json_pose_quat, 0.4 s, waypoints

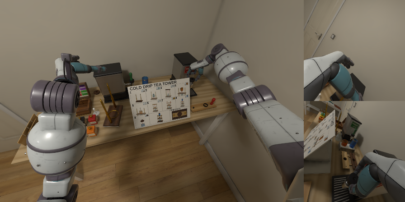R 892 -411 174, 0 0 -100, 44 90 0, 20, tips 21 31 153, 22 88 154, 9 56 79. L 641 219 470, 85 -40 -34, -46 -88 -11, 119, tips 21 13 152, 30 -130 154, 6 -130 154. Base. Camera 162 -8 719, 68 -7 -73, -10 -100 0
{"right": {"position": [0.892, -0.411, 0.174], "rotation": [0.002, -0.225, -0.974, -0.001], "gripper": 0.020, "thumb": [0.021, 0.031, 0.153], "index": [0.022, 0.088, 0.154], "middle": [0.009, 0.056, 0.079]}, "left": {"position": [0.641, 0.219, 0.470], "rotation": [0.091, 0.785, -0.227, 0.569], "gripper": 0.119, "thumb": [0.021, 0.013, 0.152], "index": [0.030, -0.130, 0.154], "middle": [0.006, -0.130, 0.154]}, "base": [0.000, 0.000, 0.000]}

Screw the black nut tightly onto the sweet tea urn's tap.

{"right": {"position": [0.892, -0.411, 0.155], "gripper": 0.004, "thumb": [0.023, 0.048, 0.149], "index": [0.024, 0.070, 0.151]}}
